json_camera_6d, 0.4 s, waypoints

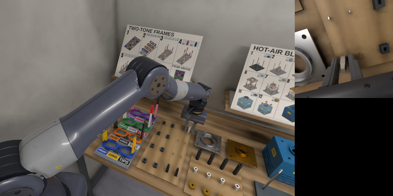R 213 160 780, -8 83 55, -91 -28 29, 22. Camera 568, 8 -83 -55
{"arm": {"position": [0.213, 0.160, 0.780], "rotation": [-0.399, 0.481, -0.781, -0.913, -0.283, 0.293], "gripper": 0.022}}

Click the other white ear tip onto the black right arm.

{"arm": {"position": [0.213, 0.159, 0.779], "rotation": [-0.399, 0.482, -0.780, -0.913, -0.282, 0.293], "gripper": 0.000}}
